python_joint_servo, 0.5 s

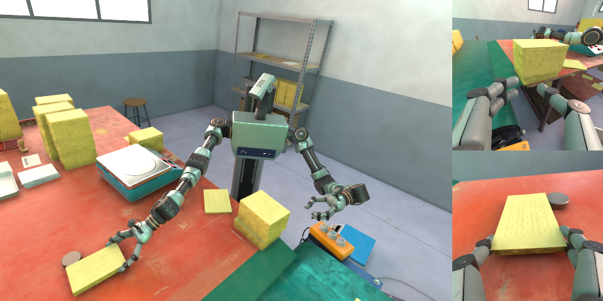R joints 74 14 20 -39 -48 142, 821 -546 803, 57 -65 -50, -76 -66 0, 100, tips 0 -59 146, 12 59 148, -12 58 148. L joints 36 30 91 97 -84 40, 600 197 888, 30 -92 -25, -95 -31 0, 30, tips 0 24 146, 12 -23 147, -12 -23 147. Torso joints 439. Camera 1373 -211 1591, -87 2 -50, -2 100 9
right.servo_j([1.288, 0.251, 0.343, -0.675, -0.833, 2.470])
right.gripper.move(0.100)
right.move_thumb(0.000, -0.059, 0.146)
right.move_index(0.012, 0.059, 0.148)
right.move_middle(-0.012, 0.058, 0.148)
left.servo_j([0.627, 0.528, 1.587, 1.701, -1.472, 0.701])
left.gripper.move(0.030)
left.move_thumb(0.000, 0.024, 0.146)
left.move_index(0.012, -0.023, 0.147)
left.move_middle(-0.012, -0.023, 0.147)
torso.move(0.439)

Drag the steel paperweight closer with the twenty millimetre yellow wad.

right.servo_j([1.281, 0.286, 0.352, -0.741, -0.928, 2.580])
right.gripper.move(0.085)
right.move_thumb(0.000, -0.043, 0.148)
right.move_index(0.012, 0.046, 0.149)
right.move_middle(-0.012, 0.048, 0.149)
left.move_index(0.012, -0.022, 0.146)
